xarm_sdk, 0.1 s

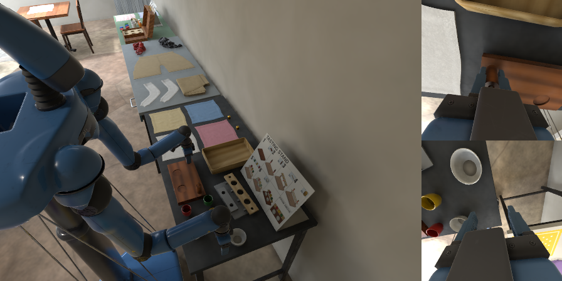R 448 -251 958, 0 0 -100, 0 -100 0, 70. L 446 346 878, 0 0 -100, 0 -100 0, 27. Base. Camera 286 -713 2015, 21 70 -68, 95 -31 -3
right.set_servo_cartesian([448.5, -250.9, 957.6, 180.0, -0.3, 0.2])
right.set_gripper_position(632)
left.set_servo_cartesian([445.7, 346.0, 878.4, -179.9, 0.0, -0.2])
left.set_gripper_position(243)
base.move(0.0, 0.0, 0.0)

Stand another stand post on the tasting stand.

right.set_servo_cartesian([449.8, -250.2, 957.2, 180.0, -0.2, 0.1])
left.set_servo_cartesian([445.9, 346.0, 873.6, -179.9, 0.1, -0.2])
left.set_gripper_position(2)
base.move(0.1, 0.0, 0.0)
